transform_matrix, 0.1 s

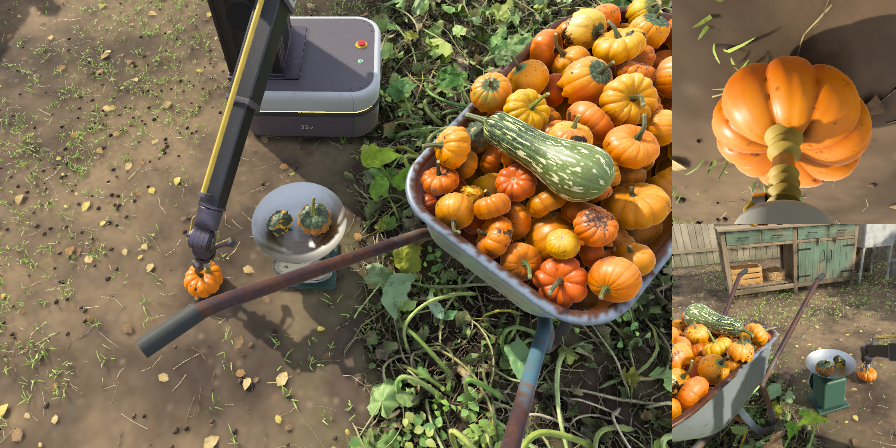R -270 -875 83, -19 -7 -98, 77 -63 -10, 0. Camera 244 -1461 1393, -7 51 -86, 100 6 -4
matrix: 0.613 0.767 -0.189 -0.270 0.771 -0.633 -0.069 -0.875 -0.172 -0.104 -0.980 0.083; gripper: 0.000

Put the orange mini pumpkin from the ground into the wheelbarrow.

matrix: 0.603 0.771 -0.203 -0.267 0.770 -0.630 -0.106 -0.874 -0.209 -0.093 -0.973 0.113
